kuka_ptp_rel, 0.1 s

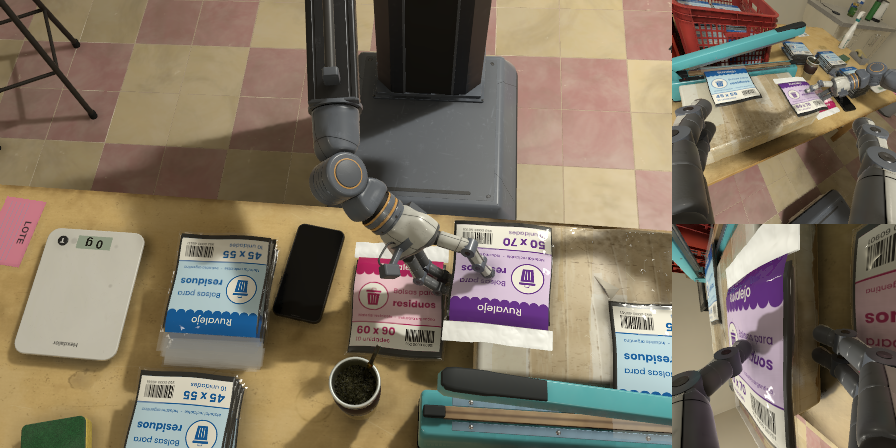R joints -7 73 177 60 -57 79, 693 91 874, 31 77 -56, 0 -59 -81, 56, tips 0 -39 145, 12 34 147, -12 34 147. L joints 53 94 32 65 -92 17, 498 399 1110, 72 -54 -43, -50 -84 21, 126, tips 0 75 145, 12 -74 147, -12 -74 147. Torso joints 676. Camera 1133 41 1900, -44 -13 -89, -12 99 -9

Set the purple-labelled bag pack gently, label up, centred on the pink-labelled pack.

R: PTP_REL {A1 0.41, A2 -1.05, A3 2.9, A4 4.12, A5 -0.75, A6 -2.24}
R: GRIP(45.7)
R: SET_index({index_x 0.0, index_y -3.8, index_z 0.1})
R: SET_middle({middle_x 0.0, middle_y -3.8, middle_z 0.1})
